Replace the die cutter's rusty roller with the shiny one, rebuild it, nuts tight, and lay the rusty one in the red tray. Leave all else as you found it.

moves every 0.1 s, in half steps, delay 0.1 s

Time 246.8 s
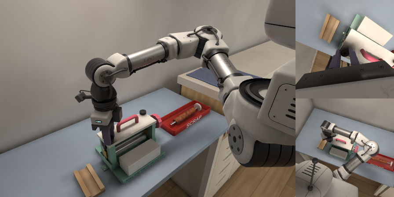C530 R469604362500600501525499597026e548537405

R506500499498620499500e501496498
R504500498498618499500e502504501
R504500498498618499500
R504500498498618499500e502504501
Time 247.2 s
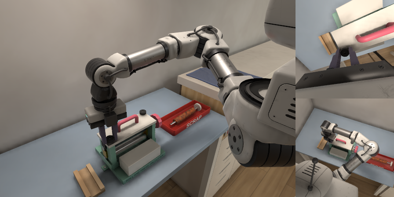C530 R469604362500600501590499543026e548537405

R504500498498618499500e502508504
R501500498498618499500
R501500498498612499510
R501500498498572499508
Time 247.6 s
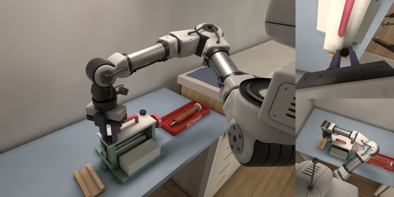C530 R469604362500600501591500459026e548535405

hold
hold
hold
R500500500500500500500
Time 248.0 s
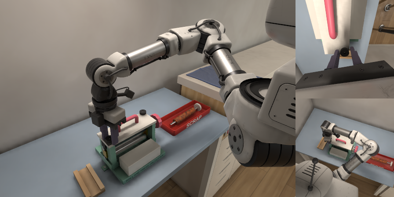C530 R470604362501600500581500441034e548532404

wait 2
R500500500500452500500
R500500500500402500500e499540514
R500500500499382502500
R500500500499382502500
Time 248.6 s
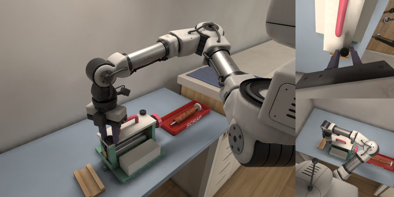C530 R470604362501600500596500471034e548536405

R500500500500382500500
R498500499500382500500
R500502500502382501500
R500502500502380501500e498534509
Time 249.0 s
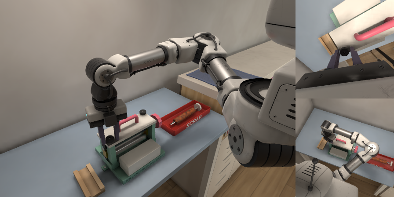C530 R470604362501600500584499555034e547543407

R501500498500380500500
R498500499500382500500
R500500500500382500500
R500500500500382500500e498532506
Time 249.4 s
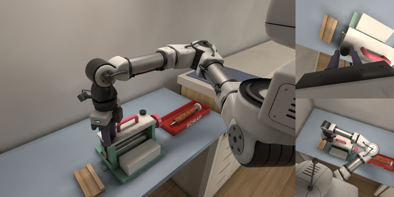C530 R470604362501600500512500599034e546550408

R500500500500382500500
R500500500500380500500
R500500500500380500500
R500500500500382500500
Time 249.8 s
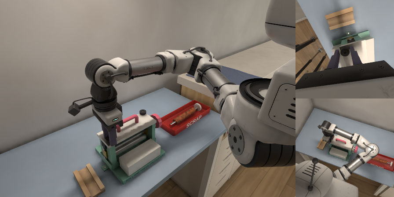C530 R470604362501600501431500573034e545556409

R500500500499382502500
R500500500499382502500
R500500500500382500500e498492499
R500500500500380500500
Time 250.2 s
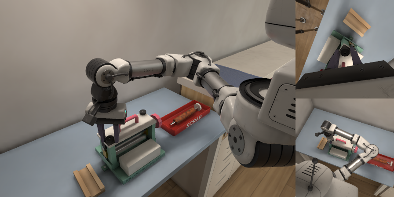C530 R470604362500600500400500495034e545560409

R500500500500380500500
R500502500500382500500
R500500500502382501500e503490500
R500500500500390500466e506476499
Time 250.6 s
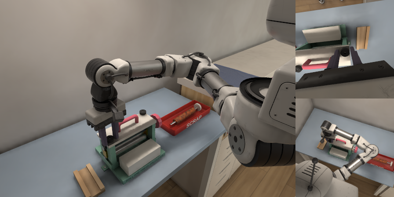C530 R470604362501600500440501420034e545561409

R500498500500430500500
R500500500500472500500
hold
R500500500
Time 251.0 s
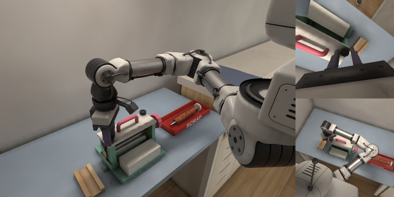C530 R470604362500600501489501401030e545558409

hold
R500500500500510500500
R500500500500550500500
R500500500500592500500
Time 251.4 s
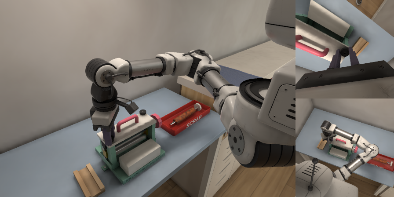C530 R470604362500600501487501401025e545558409

R500500500500614500500
R500500500500618500500
R500500500500618500500
R502500501500618500500
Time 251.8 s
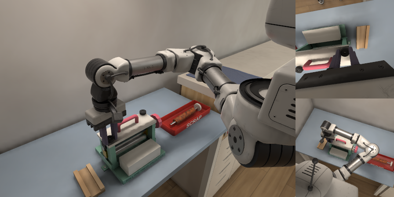C530 R470604362500600501423501437025e546553409

R502500501500620500500
R502500501498620499500
R502500501498618499500
R502500501500618500500
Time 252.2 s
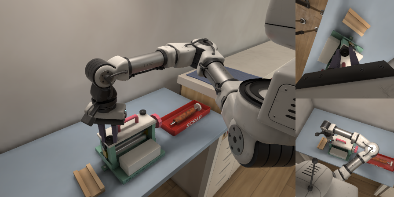C530 R469604362500600500402500519025e547547408

R503500503501620498500
R503500503501620498500
R504500501500618497500
R504500501500618497500e502470491
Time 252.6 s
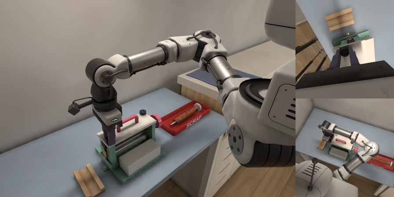C530 R469604362500600500451500587025e548540406

R504500501500620497500e500498500
R504500501500620497500
R503500500498618499500e500508503
R503500500498618499500e500510503
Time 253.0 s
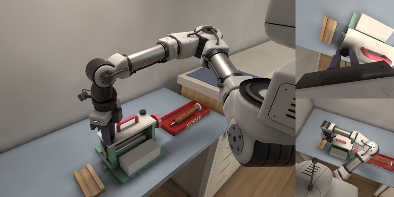C530 R469604362500600501536499593025e548536405

R503500500498618499500e501498498
R503500500498618499500e502504501
R503500500498620499500e502500501
R503500500498620499500e501492498
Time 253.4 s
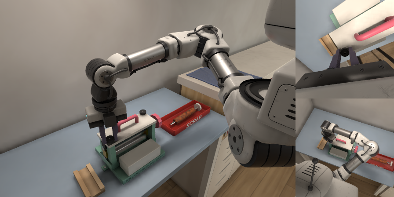C530 R469604362500600501594500533025e548537405

R503500500498618499500e502502501
R501500498498610499510
R501500498500570500509e500494497
R501500498500528500500
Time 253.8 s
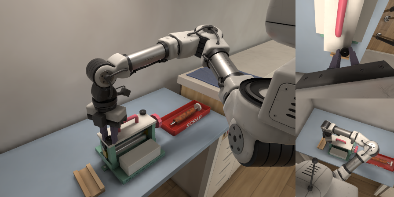C530 R469605362500600500587500451025e548536405

hold
hold
hold
hold
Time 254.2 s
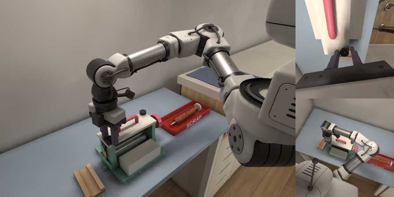C530 R470605362500600500580500440034e548535405

hold
R500500500500450500500
R500500500500402500500
R500500500500382500500
R500500500500382500500
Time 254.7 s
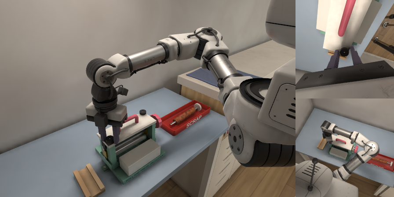C530 R470605362500600500598500482034e548538406

R500500500500382500500e497538510
R500500500500382500500
R500500500500382500500
R498500499500380500500
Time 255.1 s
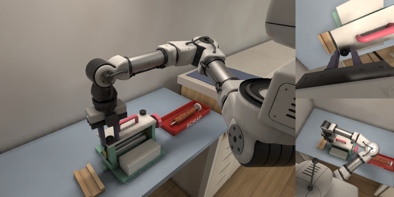C530 R470604362501600500577499563034e547546408

R498500499499380502500
R500500500499382502500e496534505
R502500501502382501500
R500502500502382501500
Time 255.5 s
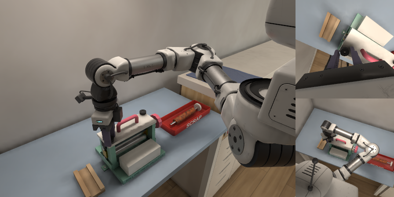C530 R470604362501600500501500600034e546552409

R500502500500382500500
R500500500500380500500
R500500500500380500500e497526503
R500500500500382500500
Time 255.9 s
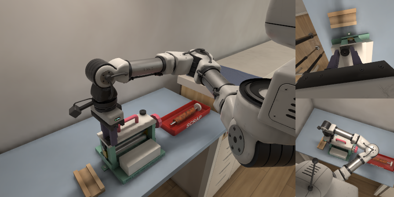C530 R470605362501600501424500565034e545557409

R500500500500382500500e496508499
R500500500500382500500e501484498
R500500500500382500500
R500500500500380500500
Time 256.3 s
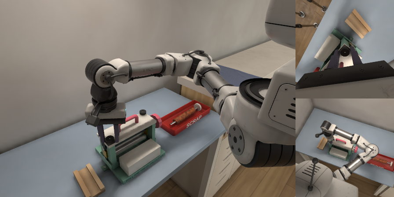C530 R470605362501600501401501484034e545558409

R500500500500380500500
R500500500500382500500e504492501
R500500500500382500500e501484498
R500500500500390500466
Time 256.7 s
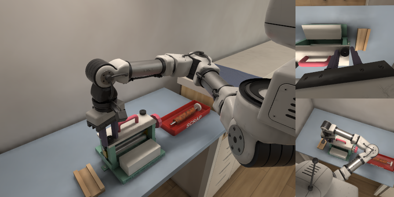C530 R470605362500600501449501414034e545559409

R500500500500430500500
R500500500500472500500
hold
hold
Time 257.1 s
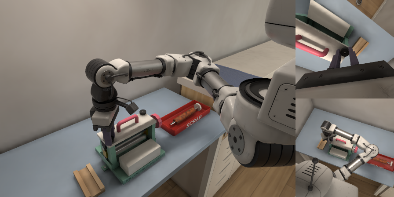C530 R470605362500600501490501401024e545559409

hold
R500500500500510500500
R500500500500550500500
R500500500500592500500
R500500500500614500500
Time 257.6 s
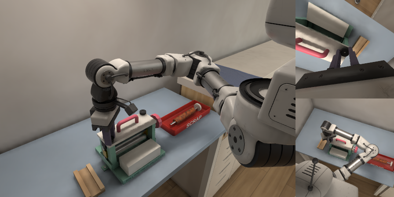C530 R470605362500600501475501403024e545559409

R500500500500618500500
R500500500500618500500
R502500501500618500500
R502500501498620499500
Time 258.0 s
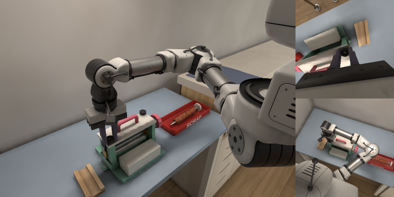C530 R470605362500600501411501455024e546553409

R502500501498620499500
R502500501500618500500
R502500501500618500500
R502500501498620499500
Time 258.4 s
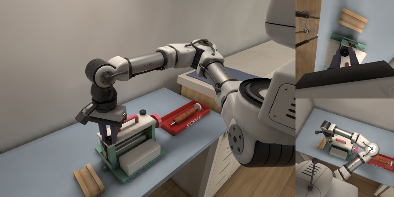C530 R469605362500600501408500539024e547547408

R502500501498620499500
R503500500498618499500
R504500501498618499500
R504500501498618499500
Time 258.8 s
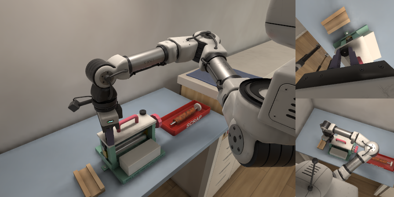C530 R469605362500600501471499596024e547540406

R503500500498620499500e501496498
R503500500498620499500e502504501
R503500500498618499500e503496500
R503500500498618499500e502502501
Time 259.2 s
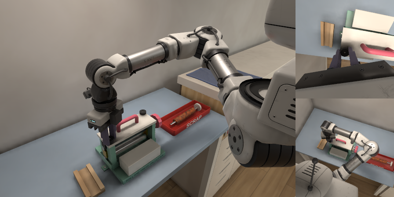C530 R469605362500600501555499584024e548537405

R503500500498620499500e502502501
R503500500498620499500e503512505
R503500500498618499500e502504501
R503500500498618499500
